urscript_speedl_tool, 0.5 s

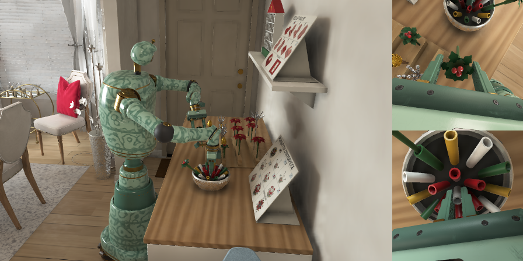R 97 787 1503, 0 100 0, 12 0 99, 15. L 34 657 1757, 19 81 -55, -95 2 -31, 55. Base. Camera 1691, 1 35 94, 100 -2 0

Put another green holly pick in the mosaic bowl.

speedl(in_tool([0.000, 0.000, 0.000, 0.00, 0.00, 0.00]), a=5) # right
rq_move(255) # right
speedl(in_tool([0.080, 0.020, 0.153, -0.06, 0.21, 0.02]), a=5) # left
rq_move(135) # left
set_base([0.000, 0.000, 0.000])
